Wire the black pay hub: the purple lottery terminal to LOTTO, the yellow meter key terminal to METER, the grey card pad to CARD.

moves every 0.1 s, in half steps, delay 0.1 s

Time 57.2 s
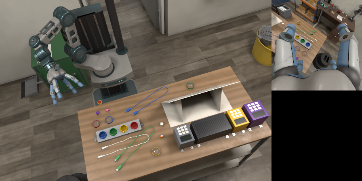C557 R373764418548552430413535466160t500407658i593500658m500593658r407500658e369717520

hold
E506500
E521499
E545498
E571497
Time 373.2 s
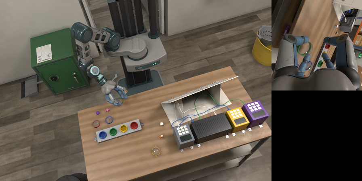C557 R437832442559567454493448415068t500454657i542500656m500541656r454500657e396725493

R595490531498486499500t500502500i502500501m500502501e555492513
R602492531500484500500i503500501m500503501r504500500e561494513
R604494532500482500500t500503500i501500500m500501500r505500499e563494510
R604496532500480500500t500504499i499500500m500499500r506500499
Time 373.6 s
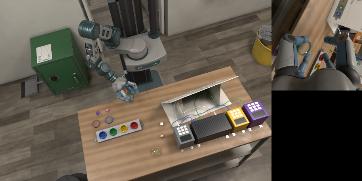C557 R457831448563567460502448415070t500453657i544500657m500543657r454500657e407723496

R604496530500478500500
R605498528500478500500r505500499
R604498530500478500500i501500500m500501500e565508515
R604500530501478498500t500503500e563514520
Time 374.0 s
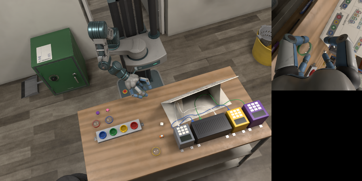C557 R479830455568567471515448416069t500454657i543500657m500542657r454500657e420722492

R605498533499480497500t500502500i502500500m500502500r504500499
R604502525500480500500i501500500m500501500
R605500524500478500500t500504500i499500500m500499500r505500499
R604498530500478500500t500505499i497500499m500497499r507500498
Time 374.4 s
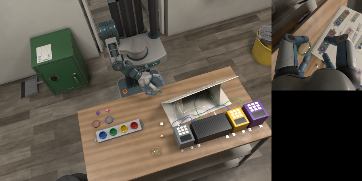C557 R501830461572567481527448419071t500453657i545500657m500543657r454500657e434723493

R603500527500480500500r508500498
R603500527500480500500t500504499i499500500m500499500r506500499
R605498528498482499500t500502500i502500501m500502501r504500500e567504483
R605500528498484499500i503500501m500503501e571502478
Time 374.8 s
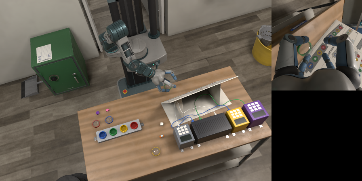C557 R523830467574567492539448424068t500454657i543500656m500541656r454500657e447724490

R603504527500484500500t500501500m500503501r503500500e573506477
R599508526500486500500i503500500m500503500e571510483
R592512527500490500500r503500499e572512487
R576518521t500503500i501500500m500500499r504500499
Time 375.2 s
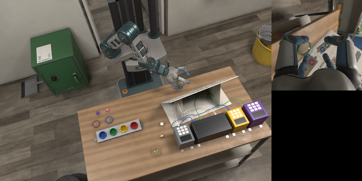C557 R544831473574567500547448429072t500453658i546500657m500544657r453500658e462725485

R556522516t500505499i496500499m500496499r507500498
R536526512i495500499m500495499r508500498e546520492
R521526506498500499500e539514489
R510522502m500499500r507500499e524516492
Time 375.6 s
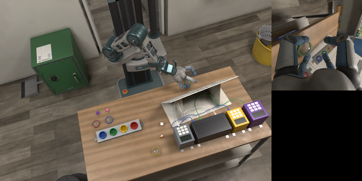C557 R555836477574567501548448429068t500454658i543500656m500541656r454500657e474729484

R502514501t500503499i501500500m500502500r505500499
R499510502t500502500i503500501m500503501r504500500
R501508498t500501500i504500501m500504501r503500500
Rt500503499i501500500m500501500r505500499
